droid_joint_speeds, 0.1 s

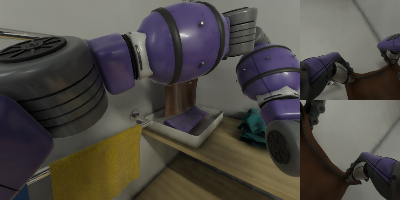R joints 114 15 -10 47 51 -50 -37, 771 -202 1434, 82 20 -54, 45 38 81, 0, tips 15 39 127, 25 50 126, 9 52 128, -10 43 56. L joints 141 -11 -86 58 20 -95 89, 637 -84 1434, 82 21 -54, -44 -38 -81, 0, tips 14 -38 126, 24 -52 126, 4 -50 126, -10 -43 56. Torso joints 461. Base. Head 0 15. Camera 166 0 1397, 97 0 -26, 0 -100 0

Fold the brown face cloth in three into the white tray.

[0.19, -0.01, -0.09, -0.22, -0.06, -0.18, 0.00, 1.00, 0.000, 0.000, 0.000, 0.000, 0.000, 0.000, 0.000, 0.000, 0.000, 0.000, 0.000, 0.000, 0.03, -0.09, 0.15, -0.14, 0.13, -0.06, -0.07, 1.00, 0.000, 0.000, 0.000, 0.000, 0.000, 0.000, 0.000, 0.000, 0.000, 0.000, 0.000, 0.000, 0.000, 0.000, 0.000, 0.00, 0.00, 0.00]
